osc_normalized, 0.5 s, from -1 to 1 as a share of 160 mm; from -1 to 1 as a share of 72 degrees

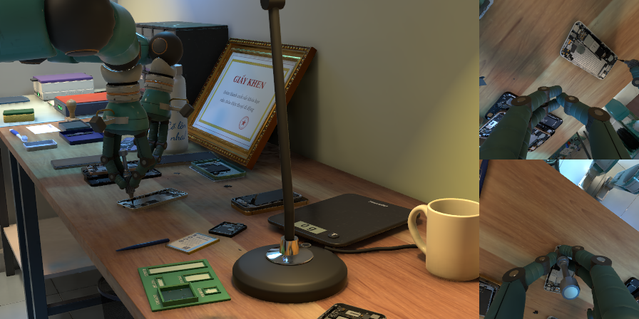R 503 -121 63, 1 0 -100, -58 82 -1, 3, tips 0 -10 144, 12 8 146, -12 12 145. L 581 20 57, -28 -12 -95, -70 -65 29, 0, tips 0 4 144, 12 -4 146, -12 -5 146. Base. Camera 172 -1256 391, 43 87 -25, 90 -45 -2

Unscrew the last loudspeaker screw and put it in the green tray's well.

[0.021, -0.007, -0.001, -0.005, 0.002, 0.710, 1.00, 0.000, 0.000, 0.000, 0.000, 0.000, 0.000, 0.000, 0.000, 0.000, 0.000, 0.000, 0.000, 0.000, 0.000, 0.000, 1.00, 0.000, 0.000, 0.000, 0.000, 0.000, 0.000, 0.000, 0.000, 0.000, 0.000, 0.000, 0.000]
